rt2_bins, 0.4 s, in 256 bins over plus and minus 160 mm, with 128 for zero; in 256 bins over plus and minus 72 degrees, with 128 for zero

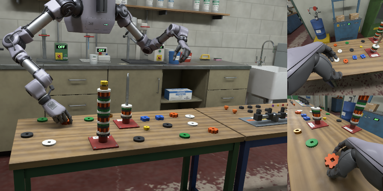R 269 -392 15, -7 45 -89, 100 8 -5, 37, tips 15 10 125, 23 80 126, 5 44 74, -11 40 66, -27 38 59. L 482 317 322, -18 -42 -89, -95 31 5, 45, tips 15 -17 124, 23 -77 125, 5 -77 125, -11 -40 66, -27 -38 59. Base. Camera 1377 -1170 493, -60 77 -24, 78 62 6

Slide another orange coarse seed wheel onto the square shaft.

0 128 128 128 128 128 128 180 128 131 128 128 122 128 128 128 128 128 128 128 128 128 128 128 128 128 128 128 128 136 128 128 128 128 128 128 128 128 128 128 128 128 128 128 128 128 128 128
